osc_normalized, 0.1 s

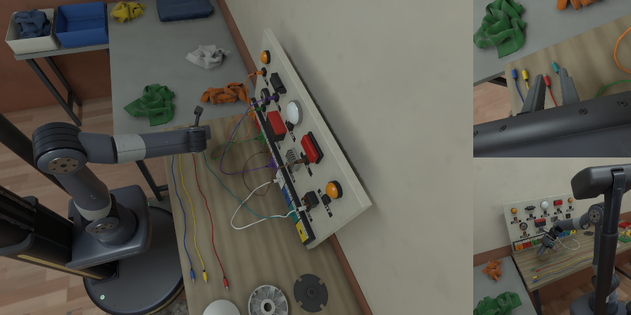R 430 222 122, 5 71 -71, 100 -8 -1, 23. Base. Camera 394 -395 925, 17 49 -86, 96 -27 4

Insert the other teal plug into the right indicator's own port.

[-0.001, 0.109, -0.082, 0.003, 0.001, 0.099, 0.58, 0.000, 0.000, 0.000]
